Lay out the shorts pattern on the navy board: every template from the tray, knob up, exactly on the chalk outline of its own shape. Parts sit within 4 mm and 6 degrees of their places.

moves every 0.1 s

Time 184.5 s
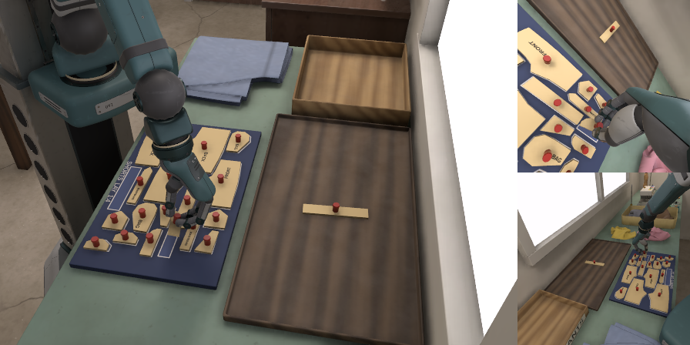C542 R462666405454589496585543468007t515536624i524559625m506558625e425549470

R487501488500511498500
R493501493500506499500
R497501497
hold
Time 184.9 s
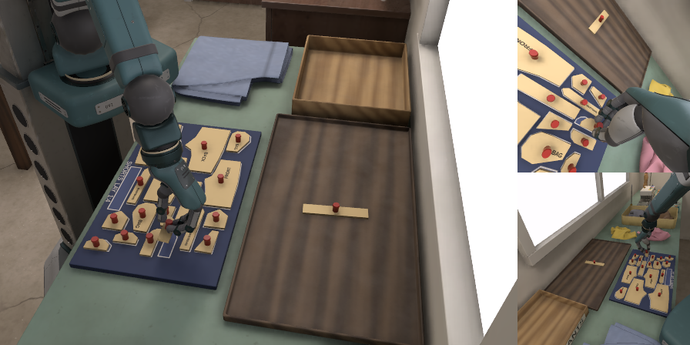C542 R459666402455589500582541461007t515536624i524559625m506558625e423550469

hold
hold
R498509500499503499500
R497518500498506497500
R498518501
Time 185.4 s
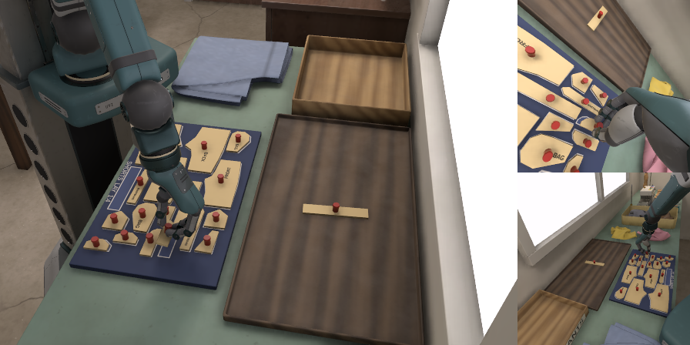C542 R458670402457590501581539457007t515536624i524559625m506558625e424550467

R500514501499502499500
R501508500
R500505500
R500502500
